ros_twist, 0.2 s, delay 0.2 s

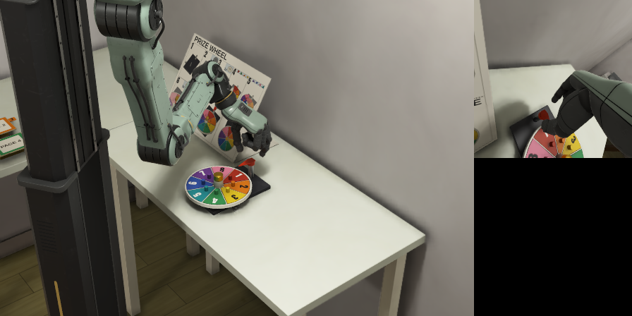R 206 468 114, 0 0 -100, 100 -4 0, 30, tips 20 22 148, 19 90 150, 8 52 86, -14 48 78. Base. Camera 735 -1331 1367, -25 79 -56, 95 30 0

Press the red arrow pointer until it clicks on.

twist: {linear: {x: 0.052, y: -0.101, z: 0.190}, angular: {x: -0.02, y: -0.01, z: 0.64}}
gripper: {position: 0.031}
thumb: {thumb_x: 0.000, thumb_y: 0.000, thumb_z: 0.000}
index: {index_x: 0.000, index_y: 0.000, index_z: 0.000}
middle: {middle_x: 0.000, middle_y: 0.005, middle_z: 0.006}
ring: {ring_x: 0.000, ring_y: 0.000, ring_z: 0.000}
cmd_vel: {linear: {x: 0.000, y: 0.000}, angular: {z: 0.00}}
